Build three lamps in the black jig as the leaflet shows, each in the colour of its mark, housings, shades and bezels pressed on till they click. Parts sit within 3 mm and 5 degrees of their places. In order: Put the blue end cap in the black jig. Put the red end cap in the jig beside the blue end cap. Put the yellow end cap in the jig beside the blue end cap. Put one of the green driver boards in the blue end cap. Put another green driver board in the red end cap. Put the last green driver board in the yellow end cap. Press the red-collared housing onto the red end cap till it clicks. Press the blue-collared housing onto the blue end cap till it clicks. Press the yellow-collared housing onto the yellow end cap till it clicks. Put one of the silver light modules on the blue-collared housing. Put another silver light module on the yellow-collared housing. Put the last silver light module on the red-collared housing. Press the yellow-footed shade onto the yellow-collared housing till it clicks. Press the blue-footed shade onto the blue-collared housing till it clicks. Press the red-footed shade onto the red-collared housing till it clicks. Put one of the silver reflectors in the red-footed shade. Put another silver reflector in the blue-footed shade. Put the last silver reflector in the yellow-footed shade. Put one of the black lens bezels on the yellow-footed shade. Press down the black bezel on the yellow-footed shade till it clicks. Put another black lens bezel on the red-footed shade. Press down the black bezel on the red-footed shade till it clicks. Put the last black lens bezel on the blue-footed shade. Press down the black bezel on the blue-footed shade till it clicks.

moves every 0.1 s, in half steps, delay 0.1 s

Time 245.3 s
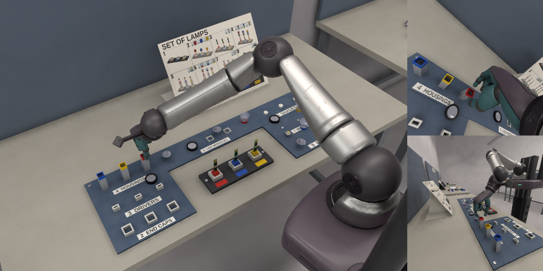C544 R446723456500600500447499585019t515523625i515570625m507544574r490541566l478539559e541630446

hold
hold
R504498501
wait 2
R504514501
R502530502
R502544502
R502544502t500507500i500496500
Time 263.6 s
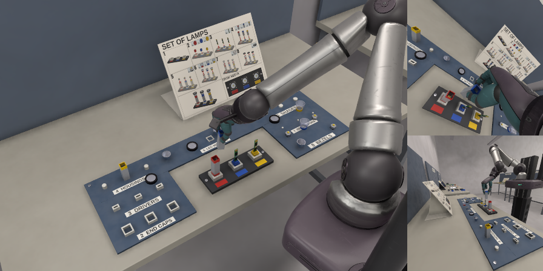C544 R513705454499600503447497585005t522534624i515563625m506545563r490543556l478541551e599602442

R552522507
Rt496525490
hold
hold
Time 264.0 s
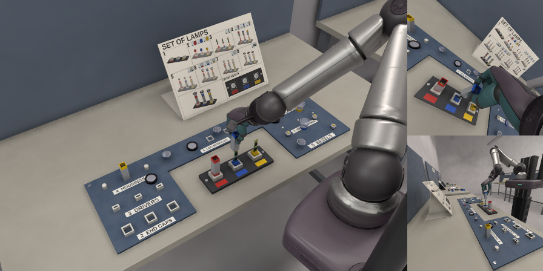C544 R521708456499600503447497585005t517534624i518563626m506545563r490543556l478541551e608603440

hold
R500500498t505525490i502474489
hold
R501502496502508498500
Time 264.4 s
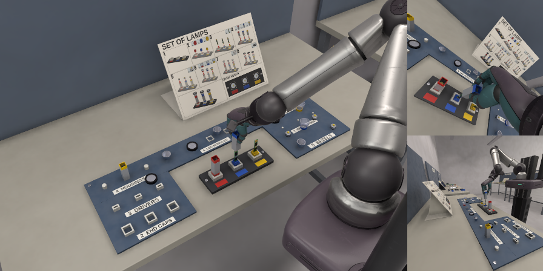C544 R521708456499600503447497585005t514534624i517563625m506545563r490543556l478541551e608603440

R501506496507520495500
R501514494509526493500
R499522494509524495500
R501534496507516497500
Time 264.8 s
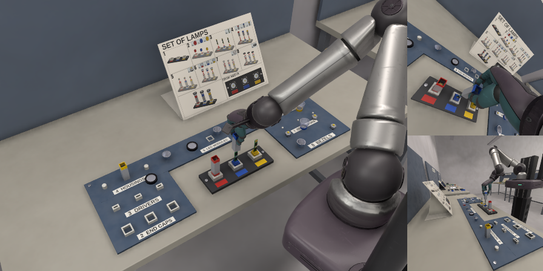C544 R521710455501600506455495589005t516534624i516563625m506545563r490543556l478541551e604604442

R503548496
R502556498
R502554498
R500542498
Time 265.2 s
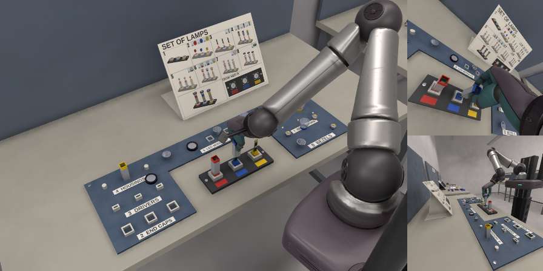C544 R521716455503600508460494591005t516534624i516563625m506545563r490543556l478541551e598609448

R500524498
hold
hold
hold
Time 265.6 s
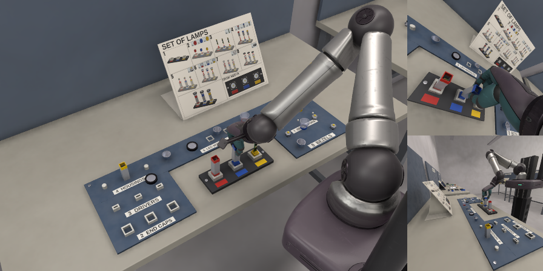C544 R521721455503600508460494591005t516534624i516563625m506545563r490543556l478541551e596614451

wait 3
R500500498
hold
hold
R500502498498490498500
R500502498498480498500
R502502500496472497500
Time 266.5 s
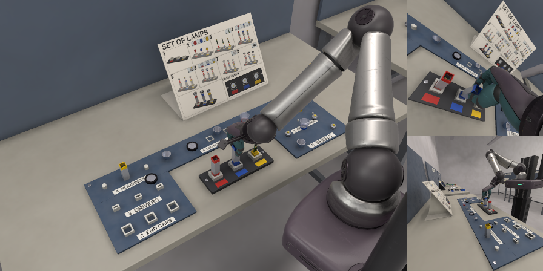C544 R521722455503600508459494591005t516534624i516563625m506545563r490543556l478541551e596614451

R502502500496472497500t502525489
R502506500496478497500
R500510498
R500512498
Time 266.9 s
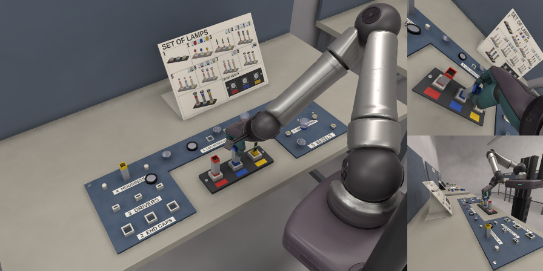C544 R521722455504600506446497584005t516534624i516563625m506545563r490543556l478541551e599613450

R500514498
R502514498
R502516498
R502520498
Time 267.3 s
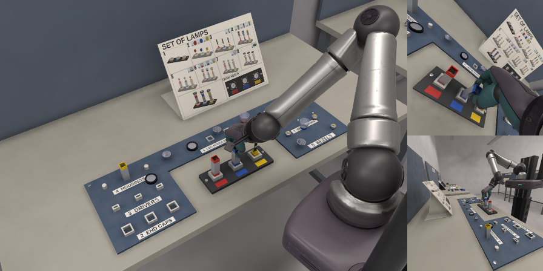C544 R521724455504600506444497583005t515534624i516563625m506545563r490543556l478541551e599614450

R502522498
hold
R502516498
R502508498
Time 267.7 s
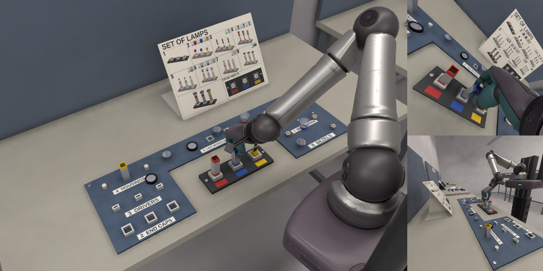C544 R521725455503600507444496583005t515534623i515563625m506545563r490543556l478541551e599615451

R502500498
R502498498
hold
hold
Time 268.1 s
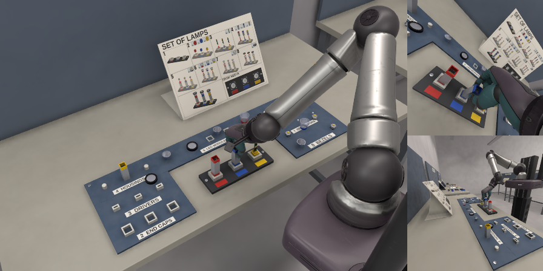C544 R521724455504600506444497583005t515534624i516563625m506545563r490543556l478541551e599615451

hold
R500498498
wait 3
R502500498t502522492i503479492
Rt501510497i501491497
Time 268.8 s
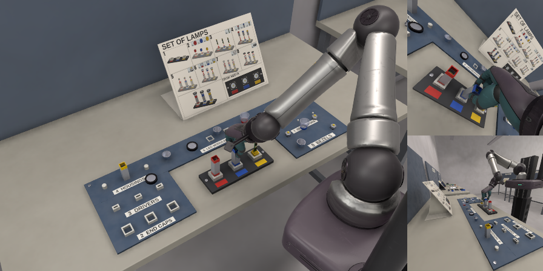C544 R521724455504600506444497583005t515534624i516563625m506545563r490543556l478541551e599614450

Rt500499500i500501500
Rt500497500i500503500
Rt500495500i500504500
Rt500491500i500507500m500499504r500499504l500499502
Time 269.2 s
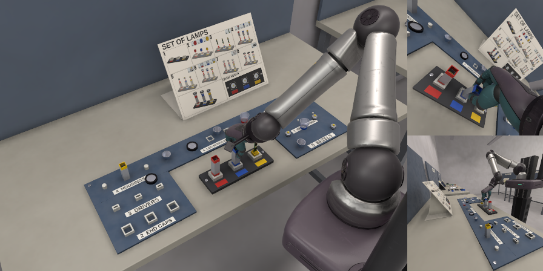C544 R521724455504600506444497583009t515531624i515565625m506545563r490543556l478541551e599614450

Rl500498505
Rt500495500i500502500m500500507r500498507
R500498498m500500506
R500492498i500499500m500500506r500500503l500500502
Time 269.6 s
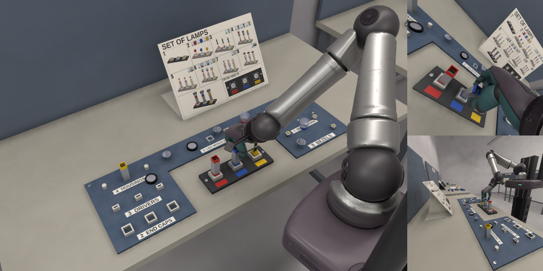C544 R521724455504600506444497583019t515523624i515571625m506544567r490542560l478540555e599614451

R502484498m500500502r500500502
R503474496m500500502r500500502l501500502
R503468496m500500502
R502448498r500500502l501500502
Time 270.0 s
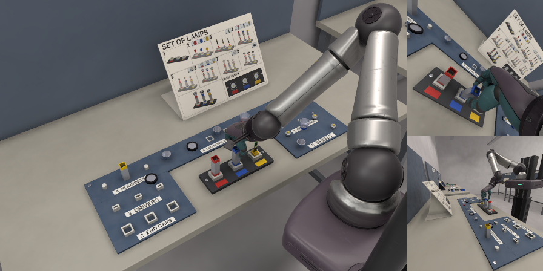C544 R521722455504600506444497583019t515523624i515571625m506544572r490541564l478539558e600613449

R498428498
R472420495r500499501
R437424491
R398444489
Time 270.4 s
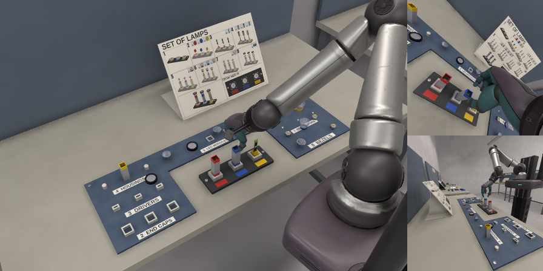C544 R519712455504600506445497583019t515523624i515571625m507544574r490540566l479539559e601603443

R372466486498502502500
R361484484
R355496481495502503500e383542531
R355504481e382552528
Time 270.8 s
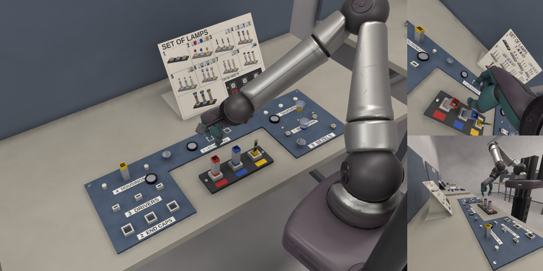C544 R500706453503600505445498584019t515523624i515571625m507544574r490540566l479539559e587601443

R355508481e383556523
R357512484497502504500e380558514
R357514484e381560506
R357518484497502504500e383562498
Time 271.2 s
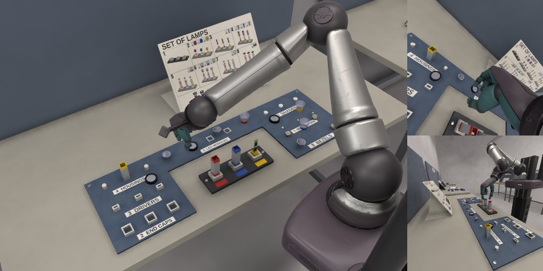C544 R476708451502600503446499584019t515523624i515571625m507544574r490540566l479539559e568609447

R359522484497502504500e382566490
R359528484e383570482
R361532484497500504500e385572474
R365538485e388578469
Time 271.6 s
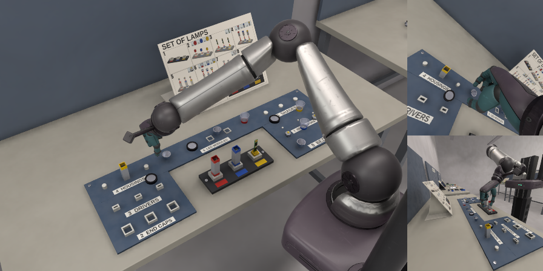C544 R453711449501600501446500584019t515523624i515571625m507544574r490540566l479539559e550619446

R371544486498500502500e393582461
R396550488
R426550491
R458538495
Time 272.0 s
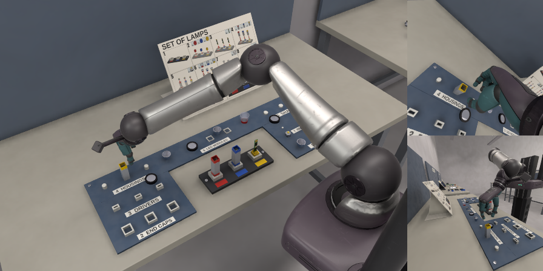C544 R434719446501600500446501584019t515523624i515571625m507544574r490540566l479539559e533632441

hold
hold
hold
hold
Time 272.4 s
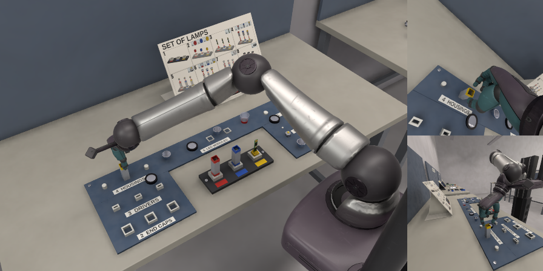C544 R430723446501600500446501584019t515523624i515571625m507544574r490540566l479539559e528636438

hold
hold
R504498501
hold
R504496503
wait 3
R502514500
R502532500
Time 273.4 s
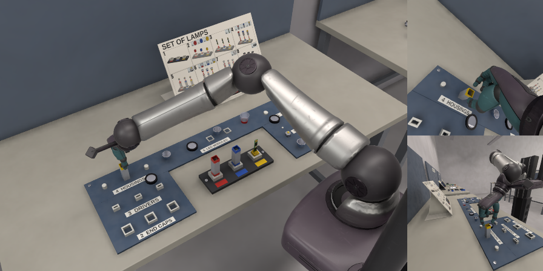C544 R430723446501600500446500584019t515523624i515571625m507544574r490540566l479539559e528636438

R502544500
R502546498500500502500t500504501i500495500
R504534499e494524501
R504520501i500495500e497522504
